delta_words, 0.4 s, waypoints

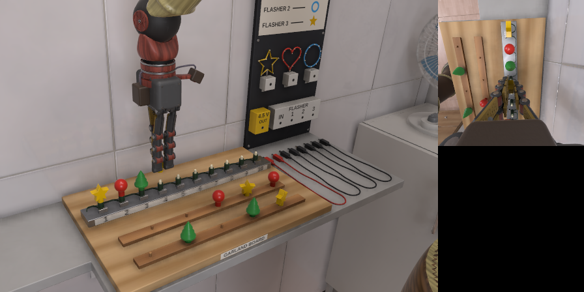R -101 407 745, 0 100 0, -58 0 82, 11. Camera 518, 2 45 89, 100 -5 0

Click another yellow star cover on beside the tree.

R right 1 down 25 tipaway 0 close 11
